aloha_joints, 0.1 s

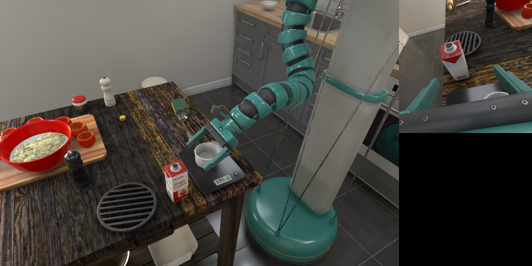R joints -18 5 -21 24 -60 -18 18, 693 77 118, 84 -2 -54, -2 -100 0, 110. Torso joints 830. Camera 978 631 702, -36 -69 -62, -89 46 0
[-0.317, 0.093, -0.372, 0.415, -1.051, -0.316, 0.317, 1.00, 0.830]

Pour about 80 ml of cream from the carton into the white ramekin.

[-0.262, 0.090, -0.350, 0.386, -0.991, -0.239, 0.319, 1.00, 0.830]
